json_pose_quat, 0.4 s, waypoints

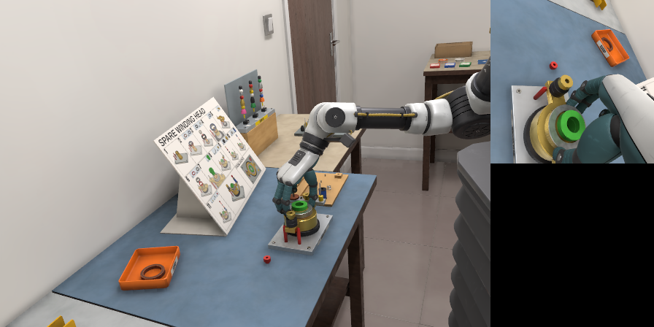R 418 -356 73, 0 0 -100, 81 59 0, 53, tips 15 14 124, 24 82 125, 6 82 125, -10 40 65, -22 39 58. Base. Camera 344 560 567, 19 -91 -37, -98 -15 -13
{"arm": {"position": [0.418, -0.356, 0.073], "rotation": [0.002, -0.452, -0.892, 0.000], "gripper": 0.053, "thumb": [0.015, 0.014, 0.124], "index": [0.024, 0.082, 0.125], "middle": [0.006, 0.082, 0.125], "ring": [-0.010, 0.040, 0.065], "little": [-0.022, 0.039, 0.058]}, "base": [0.000, 0.000, 0.000]}

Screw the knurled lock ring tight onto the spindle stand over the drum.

{"arm": {"position": [0.419, -0.356, 0.074], "rotation": [0.002, -0.556, -0.831, 0.001], "gripper": 0.036, "thumb": [0.020, 0.065, 0.105], "index": [0.021, 0.053, 0.119], "middle": [0.005, 0.054, 0.116], "ring": [-0.010, 0.040, 0.061], "little": [-0.021, 0.040, 0.054]}}
